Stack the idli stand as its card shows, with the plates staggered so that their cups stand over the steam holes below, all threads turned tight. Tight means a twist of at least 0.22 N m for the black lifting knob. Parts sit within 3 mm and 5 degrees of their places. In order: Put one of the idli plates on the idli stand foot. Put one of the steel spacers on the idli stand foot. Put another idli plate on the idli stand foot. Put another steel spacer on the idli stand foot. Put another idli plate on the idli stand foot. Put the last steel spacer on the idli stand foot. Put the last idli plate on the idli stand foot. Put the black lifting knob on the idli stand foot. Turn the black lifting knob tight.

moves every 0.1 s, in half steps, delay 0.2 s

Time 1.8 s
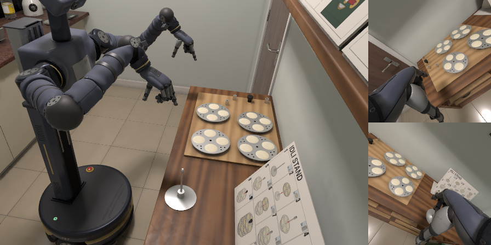C536 R482630470500600500598500478072t515488623i516604624m506546586r490540581l478542588e423604405 L506639596500600500402500522072t515512623i516395624m506456574r490460566l478461560e441645645

Rm500500495r500501495l501500494
Rr500500498l500500498 B505500500
Rr500500498 B516500500
Rr500500498 B531500500
Rr500500498 B545500500
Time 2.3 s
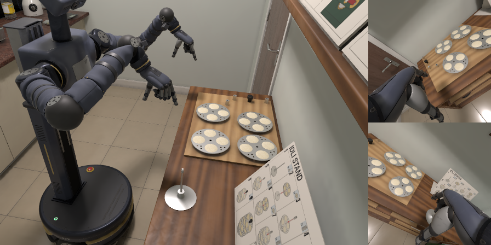C536 R483630470500600500598500478072t515488623i516605624m506544574r490540568l479539560e424604405 L506639596500600500402500522072t515512623i516395624m506456574r490460566l478461560e442645645

Rr500501499 B554500500
Rr500501499 B557500500
B556500500
B549500500
B538500500
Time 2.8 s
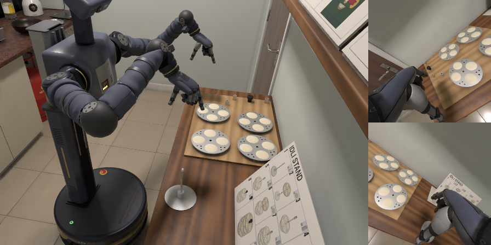C536 R509630464500600500598500478072t515488623i516605624m506544574r490540566l478539560e447604400 L533640590500600500402500522072t515512623i516395624m506456574r490460566l478461560e465645640

B523500500
hold
hold
hold
hold
